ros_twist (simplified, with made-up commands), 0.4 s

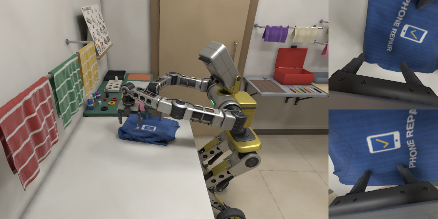R 463 -60 827, 0 0 -100, 98 -21 0, 79. L 599 71 875, 1 0 -100, -98 21 -1, 99. Base. Camera 472 1110 1526, -6 -88 -48, -100 5 2

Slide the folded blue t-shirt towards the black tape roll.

right_twist: {linear: {x: 0.002, y: -0.001, z: -0.048}, angular: {x: 0.00, y: 0.00, z: 0.00}}
right_gripper: {position: 0.079}
left_twist: {linear: {x: 0.010, y: 0.007, z: -0.047}, angular: {x: 0.00, y: 0.00, z: 0.00}}
left_gripper: {position: 0.099}
cmd_vel: {linear: {x: 0.000, y: 0.000}, angular: {z: 0.000}}
